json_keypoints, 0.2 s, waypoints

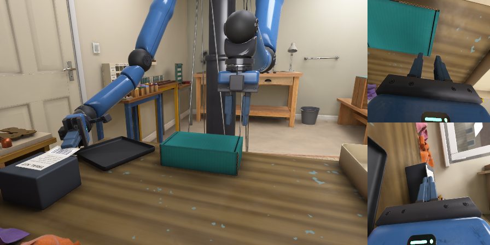R 670 -314 82, 88 45 -14, 16 0 99, 0. L 545 111 143, 4 0 -100, 7 100 0, 30. Base. Camera 1119 135 288, -93 -27 -26, -27 96 -2
{"right": {"points": [564.7, -368.1, 98.7, 668.5, -313.6, 71.4, 671.9, -313.7, 91.6]}, "left": {"points": [540.4, 111.1, 262.7, 546.9, 135.8, 142.8, 543.2, 85.8, 142.8]}, "base": [0.0, 0.0, 0.000]}

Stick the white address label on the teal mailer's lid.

{"right": {"points": [565.1, -368.5, 97.8, 668.4, -313.5, 69.7, 672.0, -313.7, 89.4]}, "left": {"points": [541.9, 109.8, 262.7, 548.3, 134.6, 142.8, 544.6, 84.6, 142.8]}, "base": [0.0, -0.3, -0.001]}
